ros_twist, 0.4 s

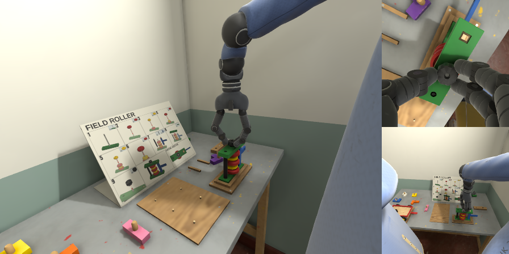R 538 317 158, 0 0 -100, 3 -100 0, 19, tips 0 -22 176, 15 21 178, -15 19 178. Base. Camera -71 275 423, 90 28 -32, 27 -96 -7

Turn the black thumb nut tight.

twist: {linear: {x: 0.002, y: -0.002, z: -0.001}, angular: {x: -0.01, y: 0.00, z: -1.91}}
gripper: {position: 0.004}
thumb: {thumb_x: 0.000, thumb_y: 0.000, thumb_z: 0.000}
index: {index_x: 0.000, index_y: 0.000, index_z: 0.000}
middle: {middle_x: 0.000, middle_y: 0.000, middle_z: 0.000}
cmd_vel: {linear: {x: 0.000, y: 0.000}, angular: {z: 0.000}}
